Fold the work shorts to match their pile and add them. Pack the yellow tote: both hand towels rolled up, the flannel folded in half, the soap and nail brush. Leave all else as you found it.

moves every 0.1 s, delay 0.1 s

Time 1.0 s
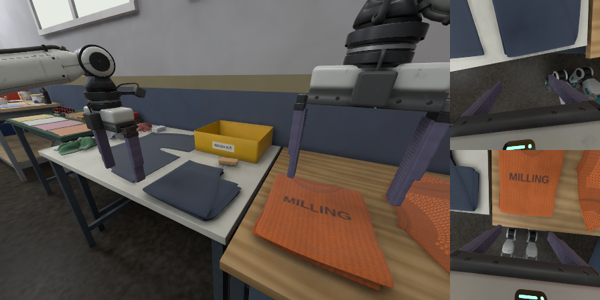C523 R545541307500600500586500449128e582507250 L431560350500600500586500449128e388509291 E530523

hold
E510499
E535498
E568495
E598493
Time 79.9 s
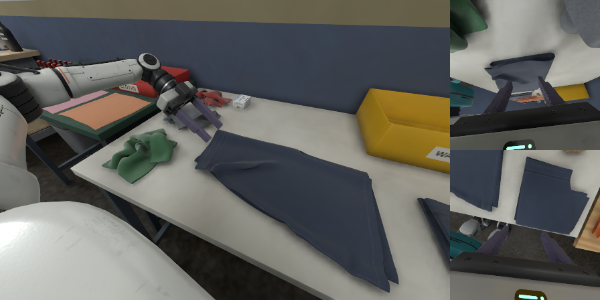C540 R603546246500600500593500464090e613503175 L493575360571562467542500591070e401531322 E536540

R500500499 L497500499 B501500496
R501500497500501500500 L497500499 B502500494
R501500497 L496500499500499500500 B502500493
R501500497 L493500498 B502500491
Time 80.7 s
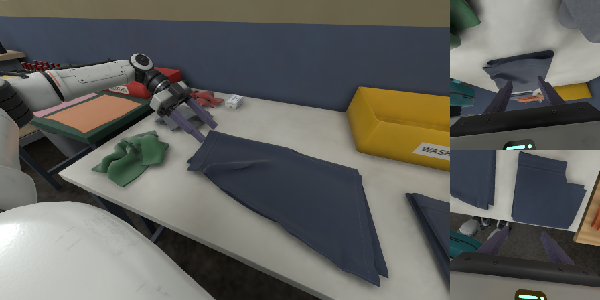C540 R603546244500600500593500462090e613504174 L488575359572562468540500592070e397533318 E536540

R501500497500501500500 L484500496500497500500 B504500483
R501500498 L482500496500497500500 B504500482
R500500498 L480500496500497500500 B504500480
R500500497 L479500495500497500500 B505500479
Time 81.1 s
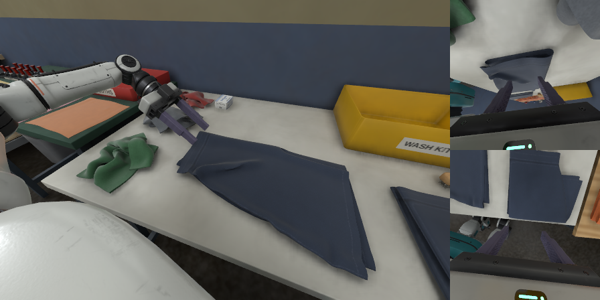C540 R604546242500600500592500461090e613505173 L481575357573562472536500593070e391536313 E536540

R501500497500501500500 L479500494500496500500 B505500478
L478500493499496500500 B505500477
R500500498 L476500493499496500500 B505500477
L475501493500496501500 B506500477
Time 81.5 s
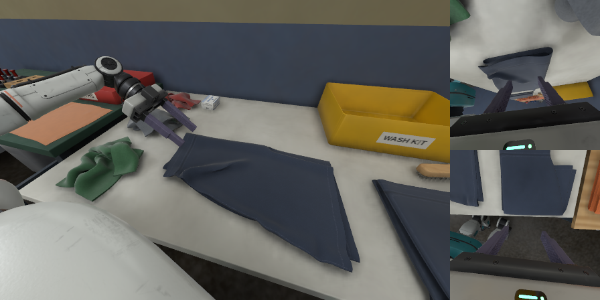C540 R604546242500600500592500460090e613506172 L472575355575562476531500595070e385541306 E536540

L475500492500496500500 B506500476
R501500499 L475500491500496500500 B505499476
L475500491500496500500 B505499476
L475500490500496500500e492515479 B505500476
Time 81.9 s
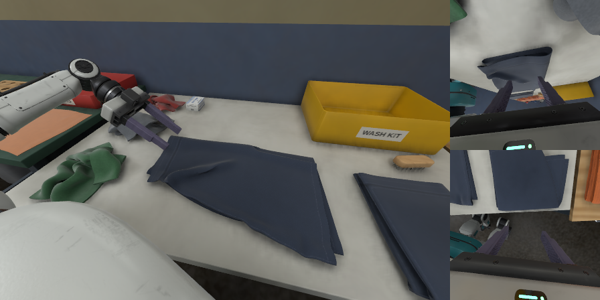C540 R604546241500600500592500460090e613506171 L461575351576562481524500597070e380547296 E536540

R499500501 L475501490499495500500e493516478 B506500476
L475500490499495500500e494513479 B505500477
R500500501 L476500490500496500500e495511480 B505500478
R500500501 L476500489500496501500e496510481 B505500479
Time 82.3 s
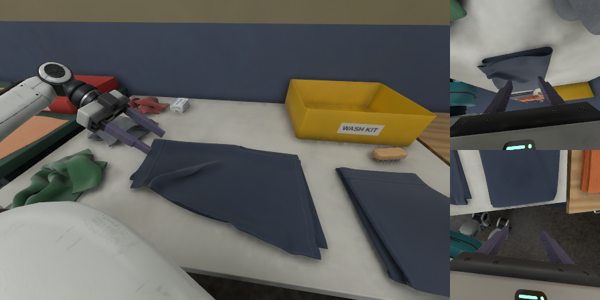C540 R604546241500600500592500460090e613506171 L450575347578562487517500599070e376553287 E536540

R500500502 L478500489500496500500e497510482 B505500479
L479500490500496500500 B504500480
R499500501 L480500490500497500500 B504500482
R499500502500499500500 L481500490500497500500 B504500483
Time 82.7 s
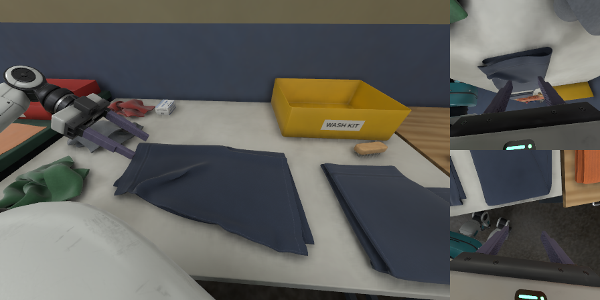C540 R604546242500600500592500460090e613506172 L440575343578562492510500599070e374558278 E536540

R499500503 L482500490499497500500 B504500484
R500500502 L484500490499497500500 B503500486
R499500503 L485500491500497500500e500507487 B503500488
R499500503500499500500 L487500492500497500500e501507489 B502500489
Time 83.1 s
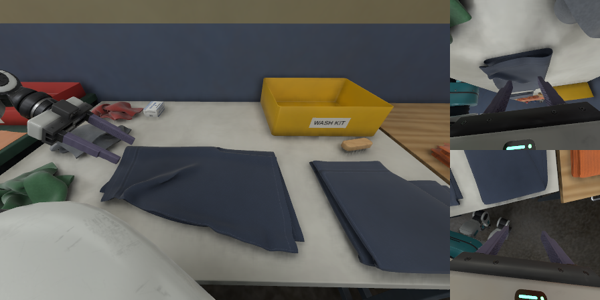C540 R604546242500600500592500461090e613505173 L432575338578562496505500600070e374559271 E536540

R499500503 L489500493500498500500e500503490 B502500491
R500500503 L490500494500498500500e500502492 B502500493
R500500503500499500500 L491500495500498500500e500503494 B501500495
R499500504 L493500497 B501500496
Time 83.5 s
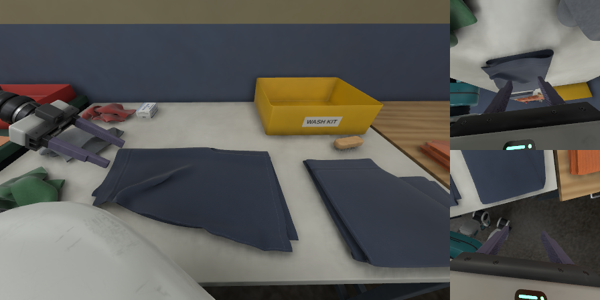C540 R603546244500600500592500462090e613505174 L427575335579562499502500600070e374562266 E536540

R498500503500499500500 L495500497500499500500
R499500503 L497500498
R500500503 L497500498
hold
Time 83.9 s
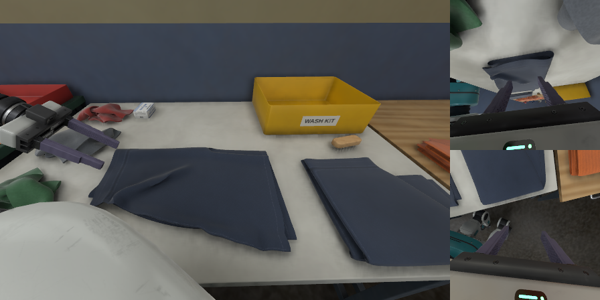C540 R603546245500600500593500463090e613504175 L424575334579562500500500600070e374562264 E536540

R500500501
hold
hold
Le499497498
Le496486494
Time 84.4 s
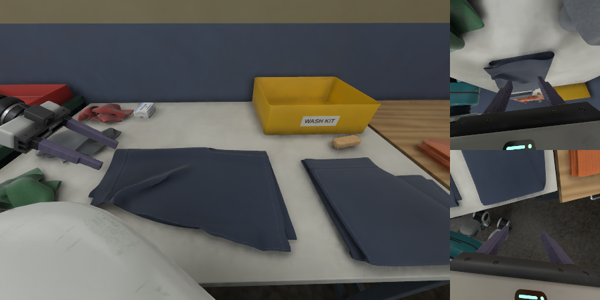C540 R603546246500600500593500463090e613504176 L424575334579562500500500600070e374562264 E536540

Le494478492
Le494476492
Le495475492
Le496475493
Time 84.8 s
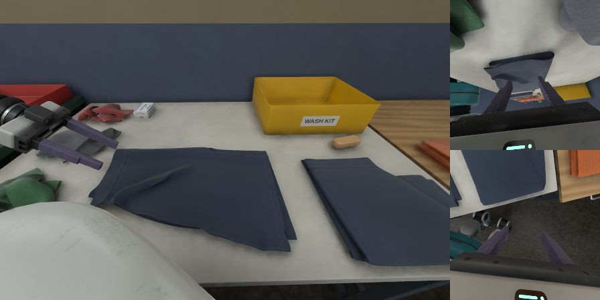C540 R603546246500600500593500463090e613504176 L424575334579562500500500600070e372554261 E536540

Le497475494
Le498476495
Le498474495
Le500478497
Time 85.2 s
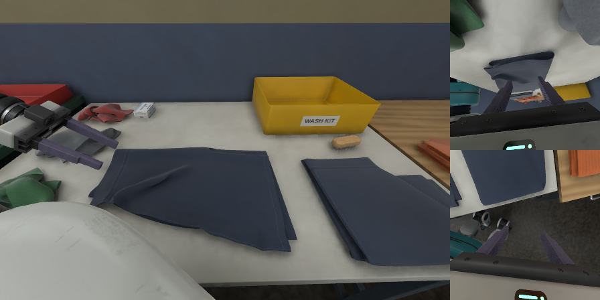C540 R603546246500600500593500463090e613504176 L424575334579562500500500600070e370543259 E536540

hold
hold
L500507499
L501514498
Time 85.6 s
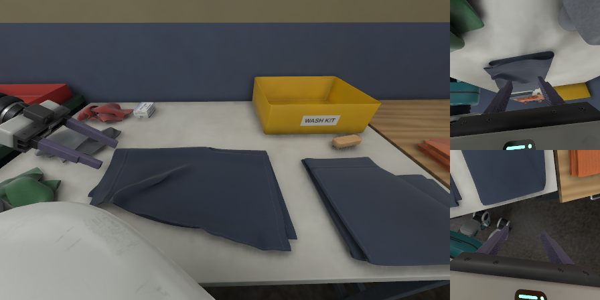C540 R603545246500600500593500463090e613503176 L424574334579562500500500600070e370537259 E536540

L501516499
L501516499
L501516498
L501515498
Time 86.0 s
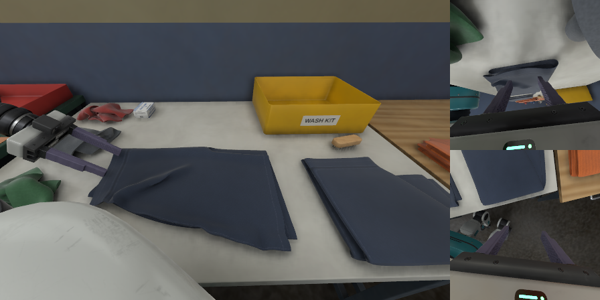C540 R603545246500600500593500463090e613503176 L424582333579562500500500600070e370538258 E536540

L500515498
L500515499500499501500
L500509499
L500505499
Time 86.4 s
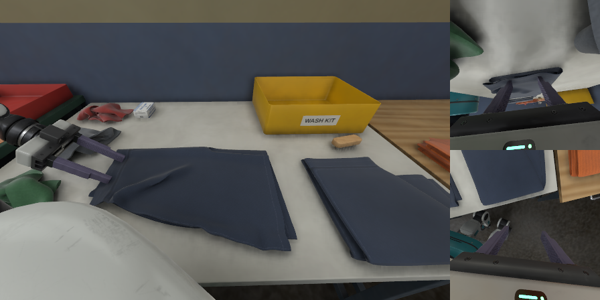C540 R603545246500600500593500463090e613504176 L425587333579562501499499600070e370539257 E536540

L500506499499500501493
hold
hold
L500505499500500501504
hold
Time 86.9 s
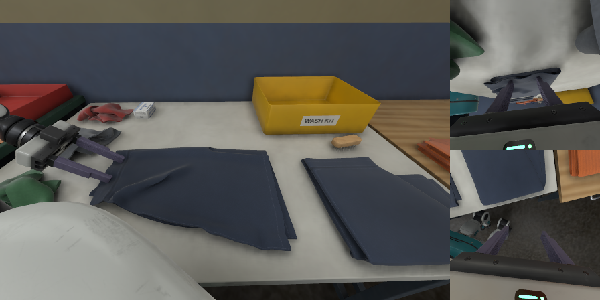C540 R603546246500600500593500463090e613504176 L425587332579561501499500600063e370539257 E536540

hold
L500505500499500501493
hold
hold
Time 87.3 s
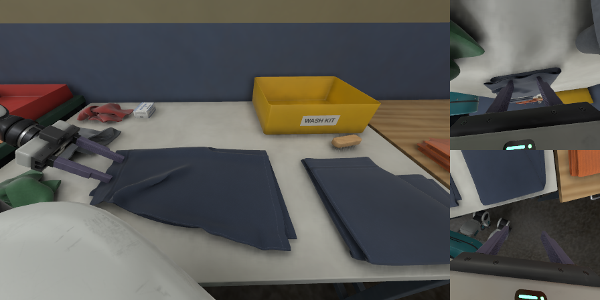C540 R603546246500600500593500463090e613504176 L425587332579561501499500600064e370539257 E536540

L500505500500500502500
hold
hold
L499505500500500501494
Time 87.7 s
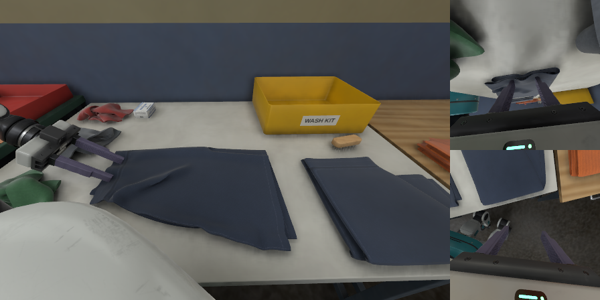C540 R603545246500600500593500463090e613503176 L425587332579561501499500600057e370539257 E536540

hold
hold
hold
L499505500500500502492
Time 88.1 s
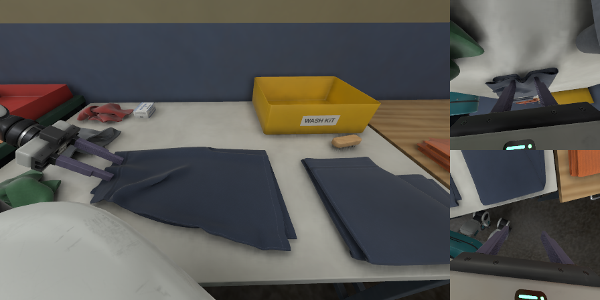C540 R603545246500600500593500463090e613503176 L425587332579561501499499600051e370539257 E536540

hold
hold
L499505501499500501500
L499505501499500501494
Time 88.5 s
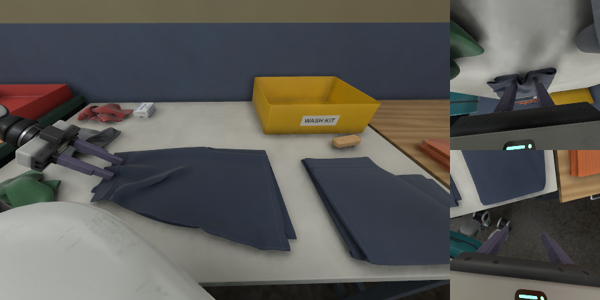C540 R603545246500600500593500463090e613503176 L425587332579561501499499600044e370539257 E536540

hold
hold
hold
L499505500500500502493
hold
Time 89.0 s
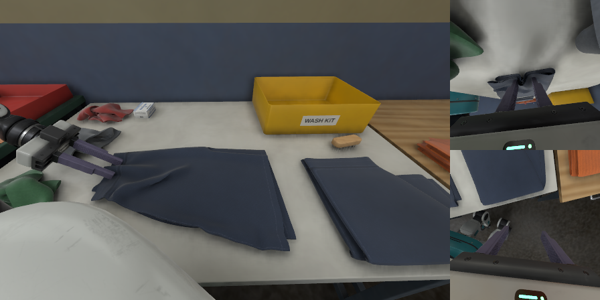C540 R603545246500600500593500463090e613503176 L425587332579561500500500600032e370539257 E536540

hold
hold
L499505500500500501493
hold
hold
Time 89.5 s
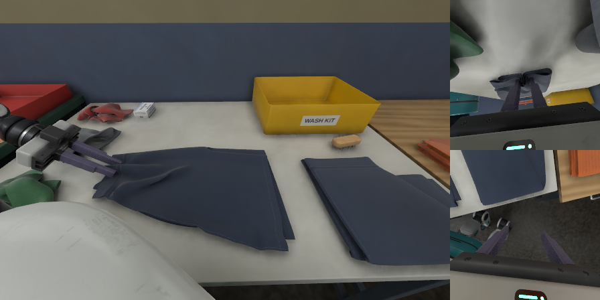C540 R603545246500600500593500463090e613503176 L425587332579561501500499600025e370539257 E536540

hold
L499505500499500502493
hold
hold
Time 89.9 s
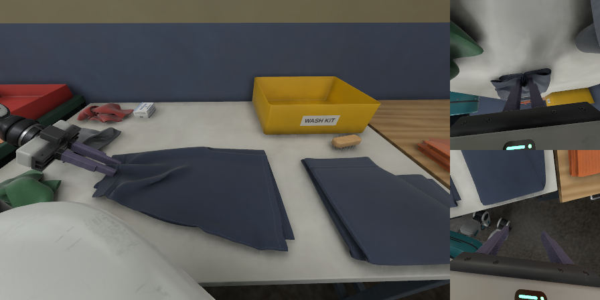C540 R603545246500600500593500463090e613503176 L425587332579561500500500600019e370539257 E536540

hold
L499505500500499501492
hold
hold
hold
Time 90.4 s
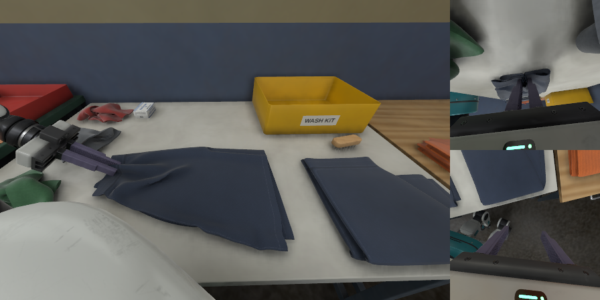C540 R603545246500600500593500463090e613503176 L425587332579561501499499600014e370539257 E536540

L499505500499500502493
hold
hold
hold
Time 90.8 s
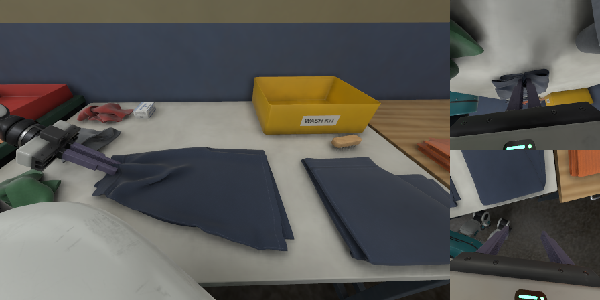C540 R603545246500600500593500463090e613503176 L425587332579561501499500600011e370539257 E536540

L499506500500500501495
hold
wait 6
L502501499
L505497499499501503500
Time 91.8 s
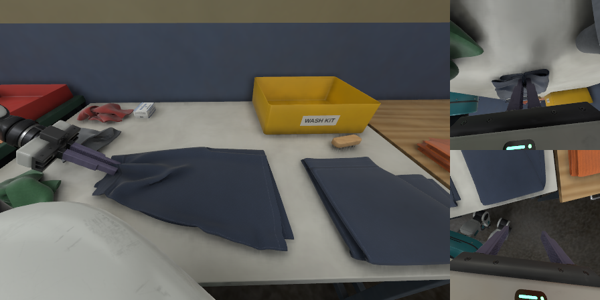C540 R603545246500600500593500463090e613503176 L425587333579561501499499600010e370539257 E536540

L508494500
L508491500500500501500
L508490500
L508490500500500501500
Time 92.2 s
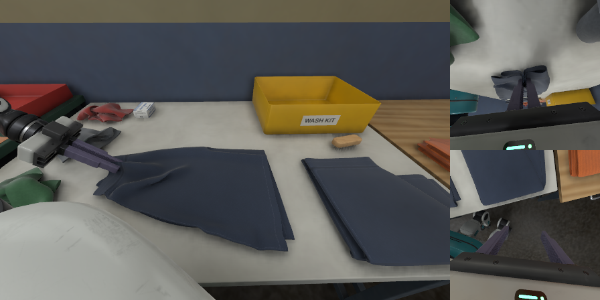C540 R603545246500600500593500463090e613503176 L428584332577563501499500600010e370538257 E536540

L513487500500500503500
L518483500500500504500
L520481500500500505500e500494506
L520482500500501505500
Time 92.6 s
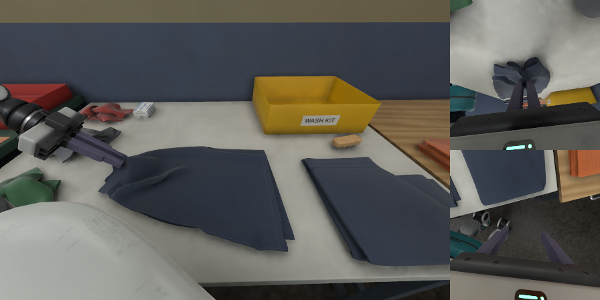C540 R603545246500600500593500463090e613503176 L433579332575567501499500600010e370535257 E536540

L519482501500500505500
L519482501500500505500
L520481500500500505500
L518483500500500504500
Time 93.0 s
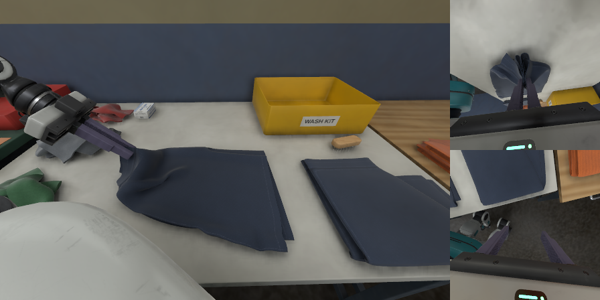C540 R603546246500600500593500463090e613504176 L442571332568573501499500600010e370532262 E536540

L511490500
L504496500500500500500
hold
L500500500
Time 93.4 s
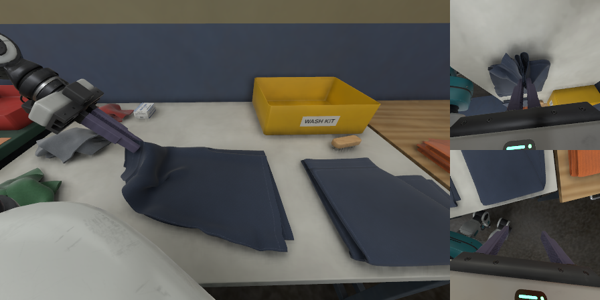C540 R603546246500600500593500463090e613504176 L447566332565576501499500600010e371530265 E536540

hold
hold
L500500501
L500499502
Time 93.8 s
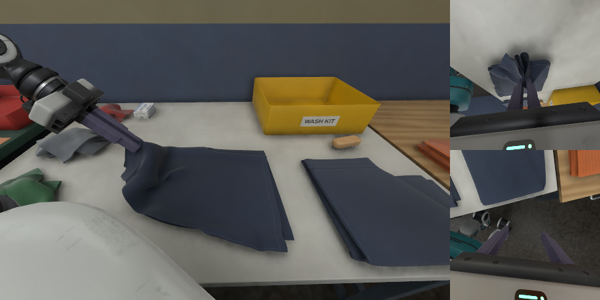C540 R603546246500600500593500463090e613504176 L447567332565576501499500600010e371530265 E536540

hold
L500500500
hold
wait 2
L508492500500500503500
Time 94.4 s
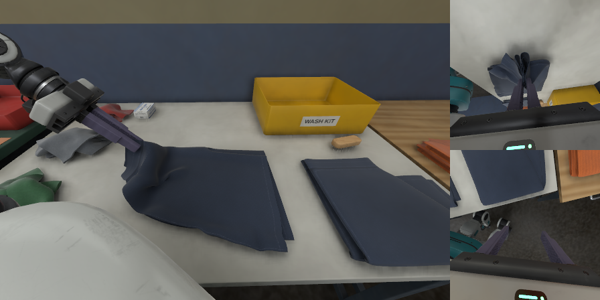C540 R603546246500600500593500463090e613504176 L447566333565576501499500600010e371530266 E536540

L516484500500500505500
L520482500500500506500
L520482500500500505500
L520481501500500505500e505500528
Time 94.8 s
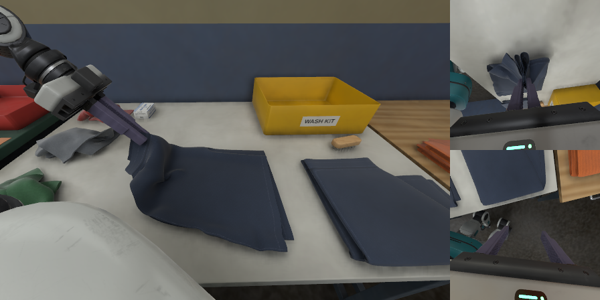C540 R603546246500600500593500463090e613504176 L453560333559580501499500600010e372528272 E536540

L519481500500500505500
L519481500500500505500
L519482501500501505500
L520482501500501505500
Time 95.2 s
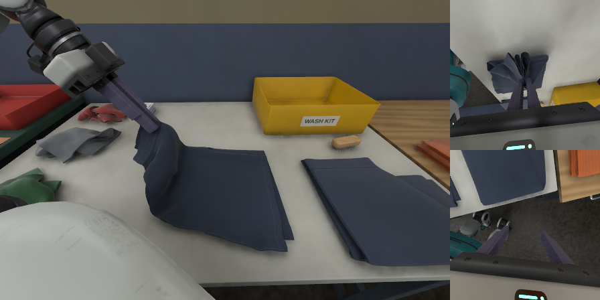C540 R603546246500600500593500463090e613504176 L462552332552585501499500600010e375528285 E536540

L520482500500500505500
L519481500500500505500
Re500500501 L519483501499500505500e550527564
Re500500501 L516489501499500505500e537508540
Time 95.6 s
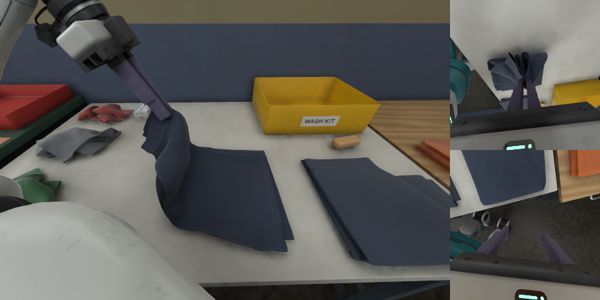C540 R603546246500600500593500463090e613504176 L470544333546589500499500600010e387535308 E536540

Re500500501 L512495499501501505500e517489515
L510499499501501505500e505482502
L510501500500500504500e503480500
L510500500500500504500e501479498
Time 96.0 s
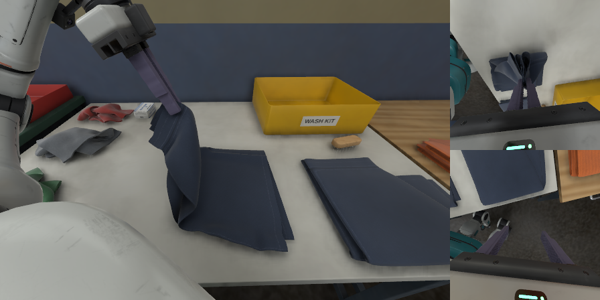C540 R603546246500600500593500463090e613504176 L475542333538593500500500600010e398534319 E536540

L510500499500500504500e502476497
L511499500500500505500e504473497
L512500501500500506500e507471498
L512500501500500506500e510472499
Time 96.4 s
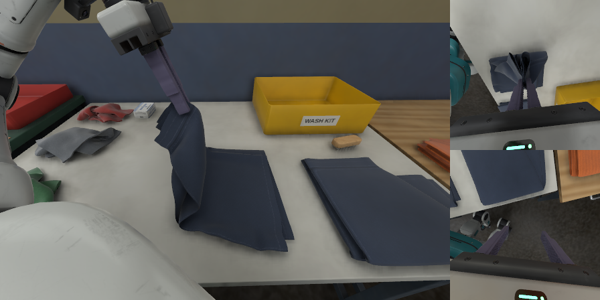C540 R603546246500600500593500463090e613504176 L480542332531595500500500600010e399523319 E536540

L516500501500500508500e516467500
L521500500500500510500e525460500
L524499500501499511500e532458500
L525499501501499511500e537462500
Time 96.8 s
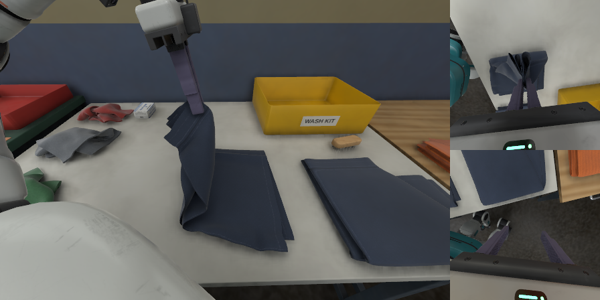C540 R603546246500600500593500463090e613504176 L488542333517598500500500600010e407508318 E536540

L524500501500500511500e541468501
L524500500500501511500e542474501
L522506500500500511500e540481501
L519513500500500510500e536486501
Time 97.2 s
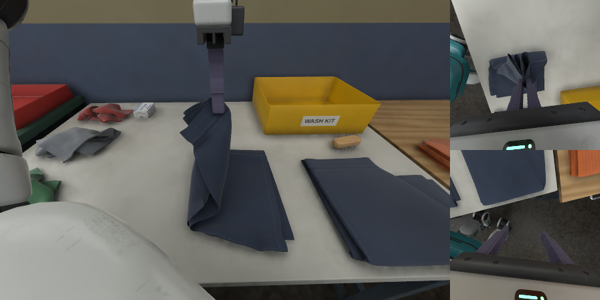C540 R603546246500600500593500463090e613504176 L498542333500600500500500600010e425494319 E536540

L518517500500500509500e534490501
L518517500500500509500e535493501
L518516500500500509500e537496500
L518516501501500509500
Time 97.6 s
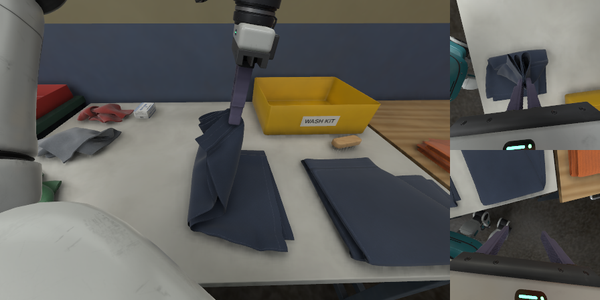C540 R603546246500600500593500463090e613504176 L506550333485599500499500600010e441489319 E536540

L518516500501501509500
L518516500500501510500
L518516501500500510500
L518516501500500509500
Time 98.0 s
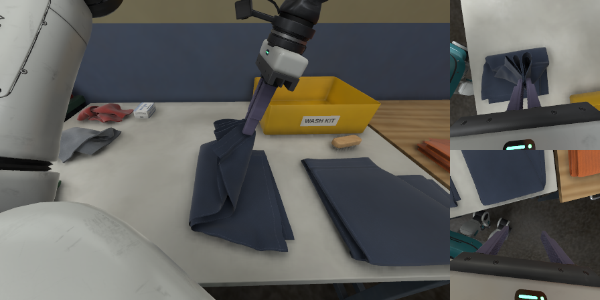C540 R603546246500600500593500463090e613504176 L514557333470595500500500600010e458489319 E536540

L518516500500500509500
L518516500500500510500
L518516500500500510500
L518516501501500509500
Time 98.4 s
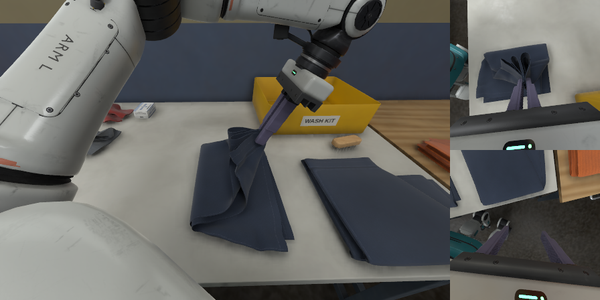C540 R603546246500600500593500463090e613504176 L522564333456590499499500600010e476495317 E536540

L518515501501501509500
L518514500500501509500
L512510499500500506500
L504504500
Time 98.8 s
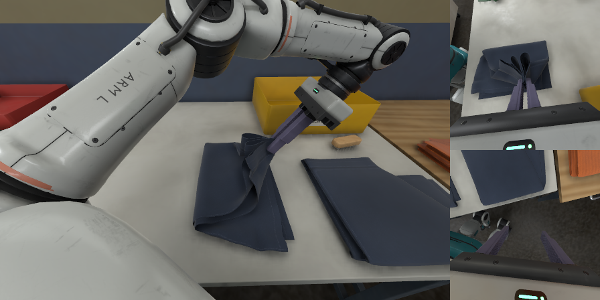C540 R603546246500600500593500463090e613504176 L530570333444583499499500600010e494506313 E536540

hold
hold
hold
hold
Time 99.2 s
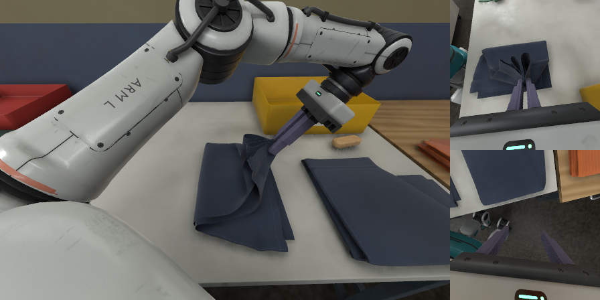C540 R603546246500600500593500463090e613504176 L530570333444583500499500600010e496508312 E536540

hold
hold
hold
hold
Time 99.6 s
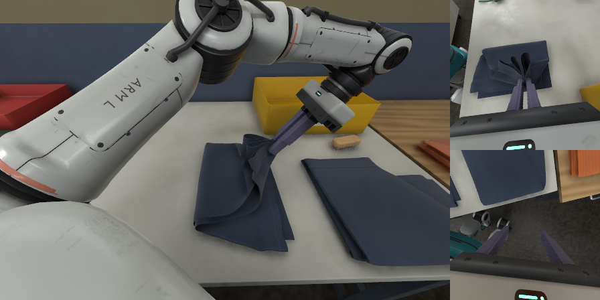C540 R603546246500600500593500463090e613504176 L530570333444583500499500600010e496508312 E536540

hold
hold
hold
hold
L501500499
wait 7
L505502500500500498500
L510504500500500495500
